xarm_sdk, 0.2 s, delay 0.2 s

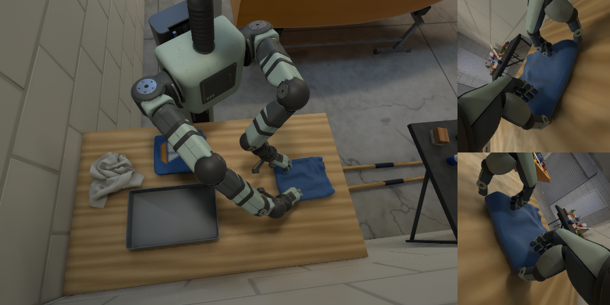R 567 40 49, 5 10 -99, 5 99 10, 49, tips 12 9 105, 18 70 106, 3 70 105, -11 71 102. L 449 93 46, 4 9 -100, -75 -65 -9, 48, tips 13 -9 104, 18 -70 105, 3 -70 105, -10 -71 102. Base. Camera 530 -274 982, -27 23 -94, 59 81 3
right.set_servo_cartesian([567.3, 40.3, 49.0, 174.0, 2.4, 177.1])
right.set_gripper_position(517)
right.move_thumb(12.2, 8.6, 104.8)
right.move_index(17.8, 70.4, 105.6)
right.move_middle(3.3, 70.1, 105.1)
right.move_ring(-10.7, 70.8, 102.3)
left.set_servo_cartesian([448.7, 92.8, 46.0, -174.9, 2.1, -49.0])
left.set_gripper_position(511)
left.move_thumb(12.6, -8.7, 104.2)
left.move_index(17.9, -69.8, 105.1)
left.move_middle(2.9, -69.7, 104.8)
left.move_ring(-10.5, -70.7, 101.9)
base.move(0.0, 0.0, 0.0)

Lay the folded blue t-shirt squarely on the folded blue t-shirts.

right.set_servo_cartesian([567.9, 40.8, 41.2, 174.0, 2.4, 177.1])
right.set_gripper_position(518)
right.move_thumb(12.3, 8.4, 104.7)
right.move_index(17.7, 70.6, 105.7)
right.move_middle(3.3, 69.9, 105.1)
right.move_ring(-10.7, 71.0, 102.3)
left.set_servo_cartesian([449.3, 95.3, 37.8, -174.9, 2.2, -49.0])
left.set_gripper_position(514)
left.move_thumb(12.1, -7.9, 104.2)
left.move_index(17.8, -70.3, 105.1)
left.move_middle(3.0, -69.9, 104.9)
left.move_ring(-10.4, -70.2, 102.0)
